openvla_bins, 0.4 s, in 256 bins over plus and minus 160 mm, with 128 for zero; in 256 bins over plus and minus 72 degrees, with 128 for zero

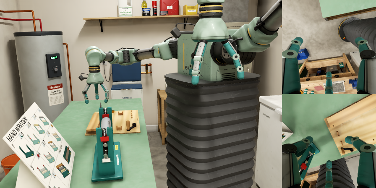R -239 29 1402, 3 98 22, 80 -16 58, 95, tips 0 -56 147, 48 28 147, -48 28 147. L 185 -52 707, 3 97 23, -37 -20 91, 142, tips 0 82 147, 71 -41 147, -71 -41 147. Base. Camera 539, -3 -97 -22

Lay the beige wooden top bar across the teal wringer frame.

112 152 211 129 160 136 172 128 128 128 128 128 128 128 128 128 128 128 128 128 128 128 255 128 128 128 128 128 128 128 128 128 128 128 128
